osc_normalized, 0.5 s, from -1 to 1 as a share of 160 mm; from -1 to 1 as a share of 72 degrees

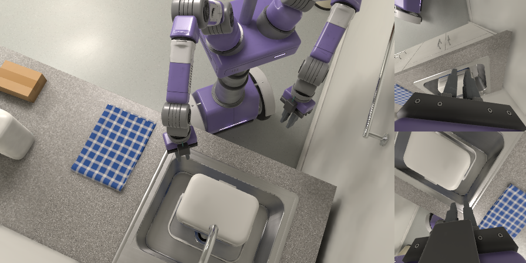R 465 -474 378, 24 0 -97, -9 -100 -2, 18. L 483 -103 395, 26 -20 -94, 94 27 20, 18. Camera 766 -605 1488, -30 17 -94, 37 93 5

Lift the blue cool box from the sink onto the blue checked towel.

[0.213, -0.197, -0.232, 0.010, -0.102, -0.040, 1.00, 0.388, -0.255, -0.269, 0.106, -0.260, -0.504, 1.00]
